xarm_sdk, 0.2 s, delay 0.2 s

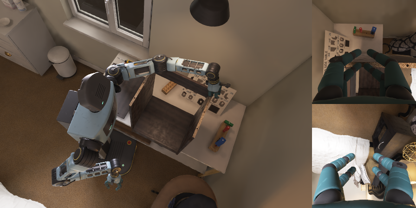R 178 -335 938, 0 -49 -87, 100 0 0, 40, tips 19 -28 131, 19 28 131, -19 28 131, -19 -28 131. L 684 301 1346, 40 -10 -91, -23 -97 1, 11, tips 19 14 131, 19 -13 131, -19 -14 131, -19 7 128. Base. Camera 351 -346 2448, -1 41 -91, 97 21 8
right.set_servo_cartesian([177.9, -334.8, 938.2, 179.8, 29.6, 90.0])
right.set_gripper_position(301)
right.move_thumb(18.9, -27.6, 130.6)
right.move_index(18.6, 28.2, 130.9)
right.move_middle(-18.6, 28.1, 130.5)
right.move_ring(-18.6, -27.8, 130.9)
left.set_servo_cartesian([683.8, 301.2, 1345.7, 179.7, -24.3, -13.3])
left.set_gripper_position(85)
left.move_thumb(18.7, 13.9, 131.2)
left.move_index(18.6, -13.5, 131.2)
left.move_middle(-18.6, -14.0, 130.8)
left.move_ring(-18.6, 7.1, 128.1)
base.move(0.0, 0.0, 0.0)

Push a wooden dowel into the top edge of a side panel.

right.set_servo_cartesian([179.5, -333.4, 938.8, 180.0, 29.7, 90.1])
right.set_gripper_position(303)
right.move_thumb(18.9, -28.1, 130.7)
right.move_index(18.6, 28.1, 130.9)
right.move_middle(-18.6, 28.0, 130.6)
right.move_ring(-18.6, -28.3, 130.8)
left.set_servo_cartesian([685.7, 306.5, 1323.1, 180.2, -23.9, -13.4])
left.set_gripper_position(88)
left.move_thumb(18.7, 14.1, 131.3)
left.move_index(18.6, -13.8, 131.3)
left.move_middle(-18.6, -13.5, 131.6)
left.move_ring(-18.6, 39.5, 136.4)
